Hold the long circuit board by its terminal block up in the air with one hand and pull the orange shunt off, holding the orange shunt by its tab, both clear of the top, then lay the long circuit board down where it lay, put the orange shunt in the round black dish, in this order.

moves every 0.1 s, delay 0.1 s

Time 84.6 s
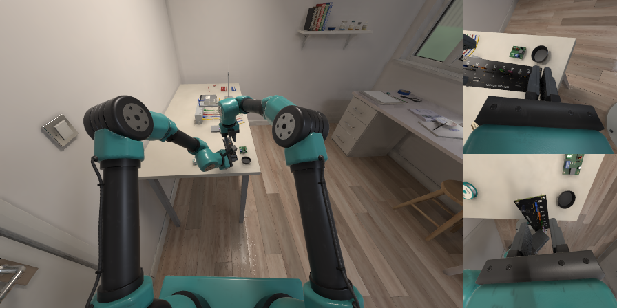C543 R502632414505600508595493529024 L507648399567549556529553420006

R502511498500500500494
R500508502
R500507504
R500505503
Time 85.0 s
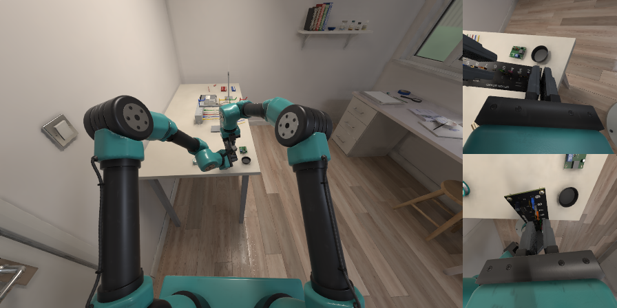C543 R502637413505600508595493529014 L507648399567549556529553420006

hold
hold
R500500500500500500486
hold
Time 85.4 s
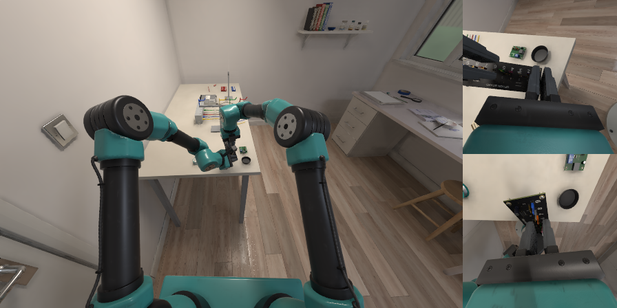C543 R502638413505600508595493529010 L507648399567549556529553420006

hold
hold
hold
hold
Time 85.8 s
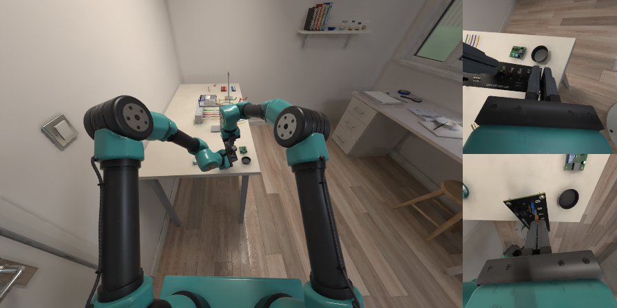C543 R502638413505600508595493529000 L507648399567549556529553420006

R500498499502500501500
R500497498505500501500
R500496497506500501500
R500496496505500501500
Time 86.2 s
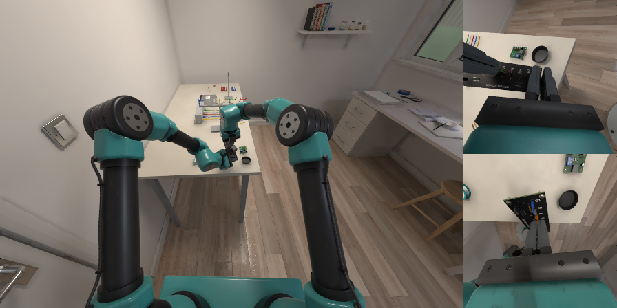C543 R502637413504599514596492529000 L507648399567548556529553420006

R501496496505500501500
R501496497505500501500 L501500500500500500500
R501494496504500501500
R501494495 L500500500
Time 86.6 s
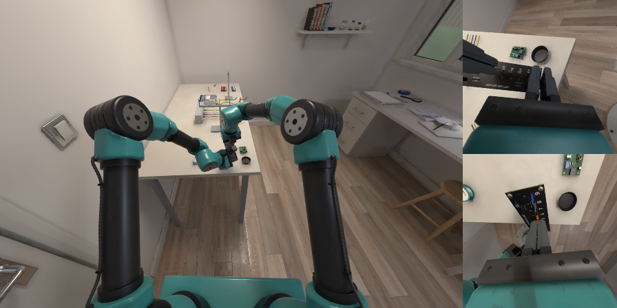C543 R503635411503598521596492528000 L507648399567549556529553420006

R501495496500500500500
hold
R500500500
hold
R501500501499500500500
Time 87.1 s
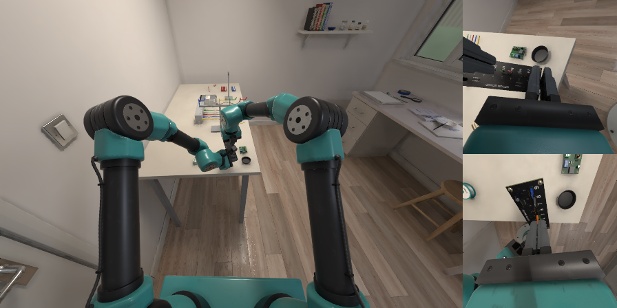C543 R503634410503598521596492528000 L507648399567549556529553420006

R505500502496499499500
R510500504493497498500
R515501507490495497500
R519504508487494496500 L500500501
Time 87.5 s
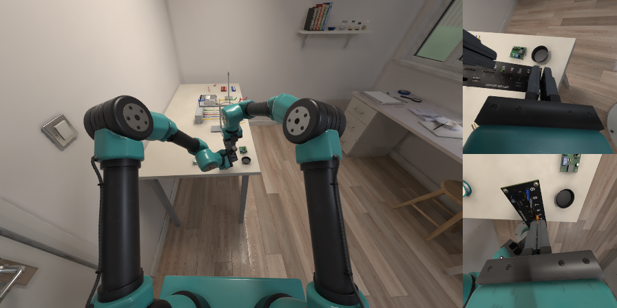C543 R506633411504599513595492531000 L507648399567549556529553420006

R519509508485494496500 L498504505496503500500
R519513508486494496500 L495507510492506500500
R516518508488495497500 L493509514491507501500
R514521507490496497500 L492509514490508501500
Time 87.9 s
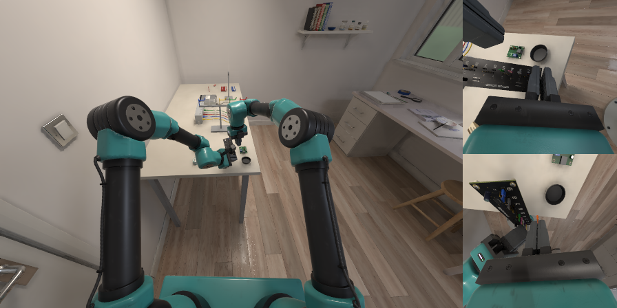C543 R514638415509599493591494542000 L506650402570552548524547415006

R513523506492496497500 L492509514490508501500
R513528506492496498500 L492510517489509501500
R514536506490496497500 L491513520486511501500
R513537505490496497500 L488515522484512502500
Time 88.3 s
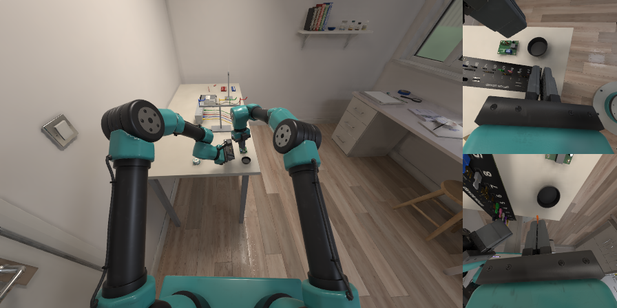C543 R520649418513597480588498547000 L502654408575559529511532406006

R510530504492496498500 L486516523483513502500
R507518503495497498500 L487515522484513501500
R503508501 L489514519485512501500
L491514515488509501500
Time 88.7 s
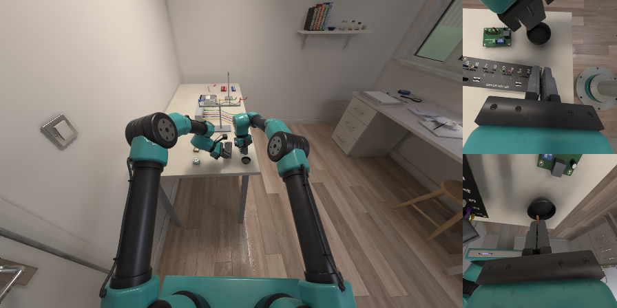C543 R524660419518594471585500552000 L497661418576564498491508401006

L495516508494504500500
R499500500 L497515504498501500500
L499512502
L500507501
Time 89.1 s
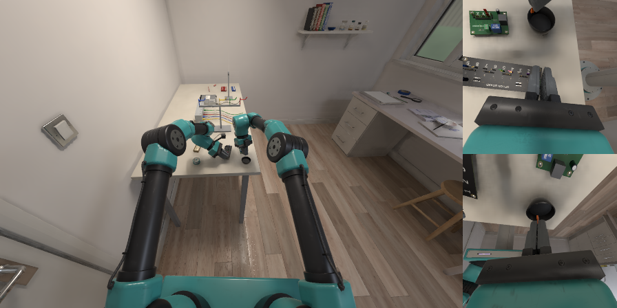C543 R524660419518594471585500552000 L494667421575564488485498401006

L500503500
L500501499500500500510
L500501499499500500504
hold
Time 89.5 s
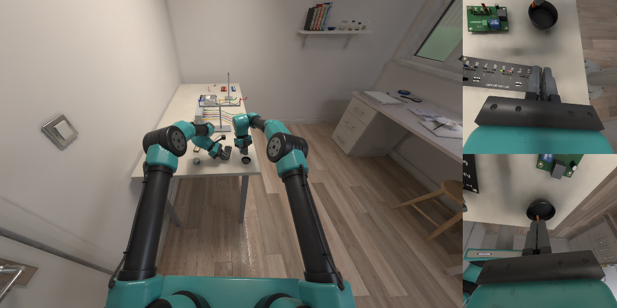C543 R524660419518594471585500552000 L494668421575565488485500401011

hold
hold
hold
R505505494 L500489500
R509510489 L499477499500500500512
